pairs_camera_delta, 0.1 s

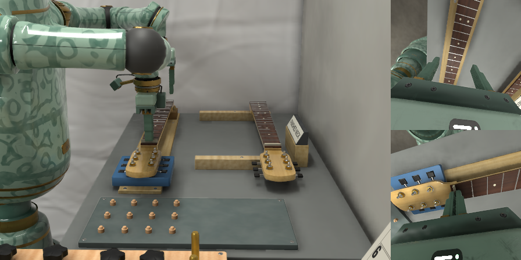R -119 15 1344, 1 96 29, 4 -29 96, 4. L -114 -119 1531, 1 96 29, 100 0 -3, 75. Base. Camera 469, -1 -96 -29

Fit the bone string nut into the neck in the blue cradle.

R: position x=-1 y=+2 z=+0 grip=-3 | L: position x=+0 y=+0 z=+0 | base forward=+0 left=+0 turn_left=+0.0
